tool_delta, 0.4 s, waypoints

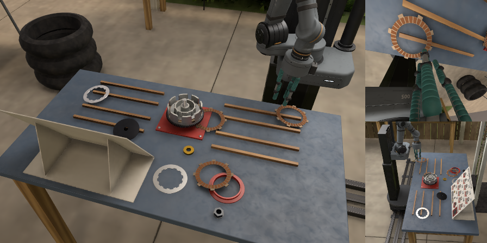R 384 831 962, -12 99 -1, -72 -9 -69, 40. Base. Camera 893, -1 70 71, 100 2 0

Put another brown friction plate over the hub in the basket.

R512480509501501487500 B500500500
